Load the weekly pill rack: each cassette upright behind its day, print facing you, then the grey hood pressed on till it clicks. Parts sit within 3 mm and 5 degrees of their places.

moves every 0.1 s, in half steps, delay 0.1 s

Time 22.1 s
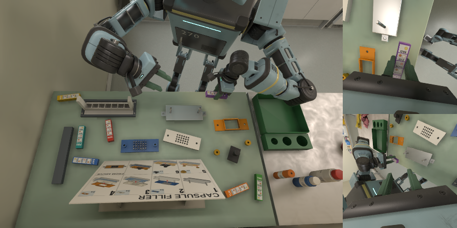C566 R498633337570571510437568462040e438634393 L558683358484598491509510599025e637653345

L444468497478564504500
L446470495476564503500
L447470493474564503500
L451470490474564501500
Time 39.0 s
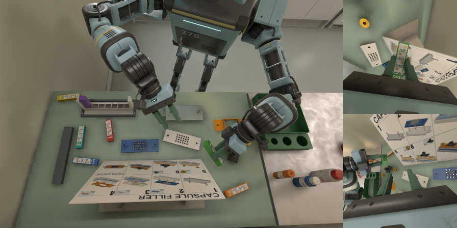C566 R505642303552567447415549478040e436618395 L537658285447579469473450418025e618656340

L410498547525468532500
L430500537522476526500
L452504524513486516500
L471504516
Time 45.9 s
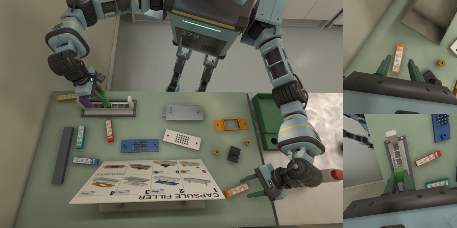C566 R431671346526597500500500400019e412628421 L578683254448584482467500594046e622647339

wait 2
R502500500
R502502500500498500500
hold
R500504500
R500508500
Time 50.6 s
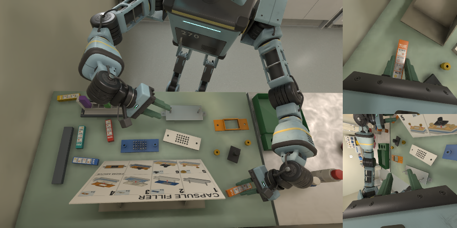C566 R500641313580561496440577477040e443622390 L575687254446582482467499595025e619649339

R551494479530524479500 L480422561501506522500
R532500489521516485500 L469424578503508524500
R524500495512508491500 L460424592503508524500
R514504497505504495500 L451432598501506524500
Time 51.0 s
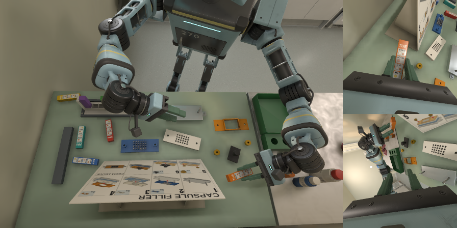C566 R511639309586550495450587503040e450625386 L569669269432572485472493596025e633652343

L443438602501506524500
L435448599503508522500
L426454597502508520500
L417462593502506520500
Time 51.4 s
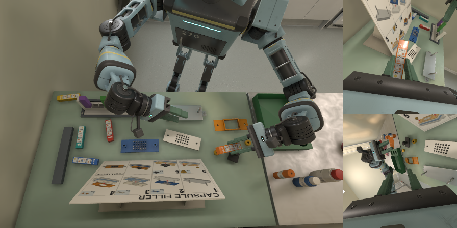C566 R512640309587549495452587505040e451626385 L554655293420559489479489597025e644658350

L410468586500506520500
L413476571500504518500
L422484555501504514500
L441492539
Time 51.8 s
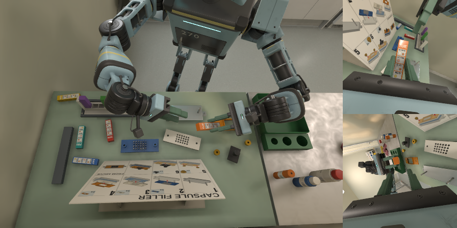C566 R512640309587549495451587505040e451626385 L535650309413548492484486598025e639662349

L462496522
L480498510500500502500
hold
hold
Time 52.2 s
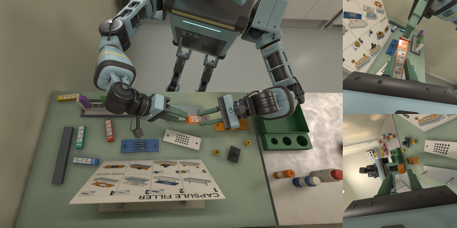C566 R512640309587549495451587505040e451626385 L529649312412547493484485598025e636663348

hold
L500500500
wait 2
R515512501500502500500e495500503
R529526502500504498500e490508502
R533526501
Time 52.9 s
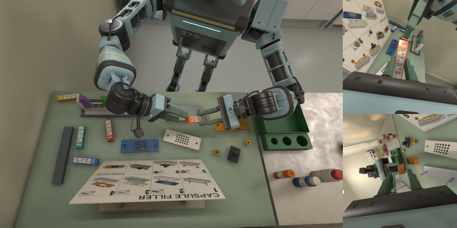C566 R513641309587549495452587505040e450626386 L529649312412547493484485598025e636663348

R531520500
R524512499
R516510499
hold
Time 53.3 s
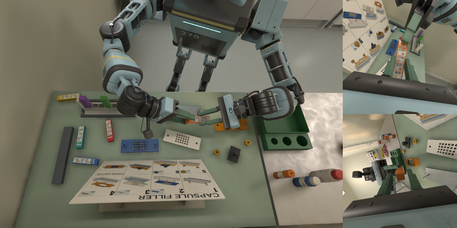C566 R520645309587548493452588506040e451628385 L530649312412547493484485598025e636663348

R502502500
R500500500500500500475
hold
R500500500
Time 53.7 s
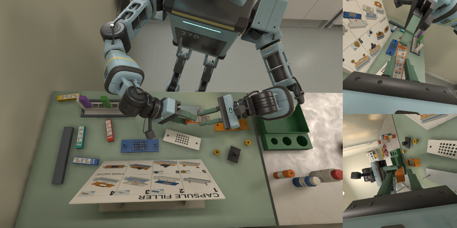C566 R521646309587548494452588506029e451628385 L529649312412547493484485598025e636663348

hold
hold
hold
R500500500500500500495 L500500500500500500521
hold
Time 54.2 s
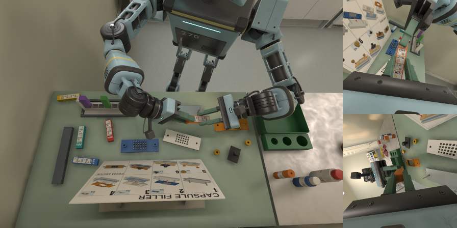C566 R521646309587548494452588506019e451628385 L530649312412547493484485598025e636663348

hold
hold
hold
hold
R502500502495498503500 L511494502
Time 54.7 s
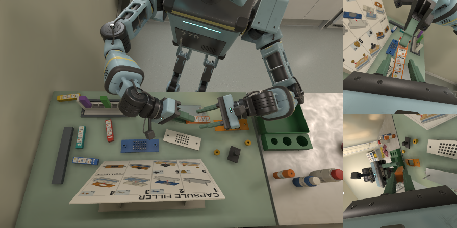C566 R521646309587548494452588506019e451628385 L530649312412547493484485598046e636663348

R507500505488492509500 L529484502
R499498513475482517500 L539480502
R479496525463472526500 L535484503
R448496535456464532500 L521490502
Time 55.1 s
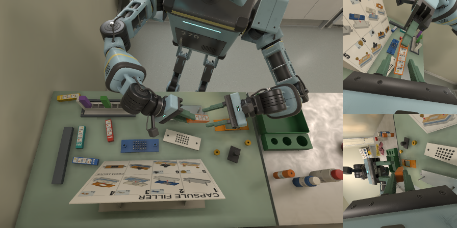C566 R521646311583555494444582488019e451627385 L536646312412547493484485598046e639662349

R420494545456460532500
R398492552459458531500 L500500500
R387492556461456530500 L500500500
R383492557465456530500
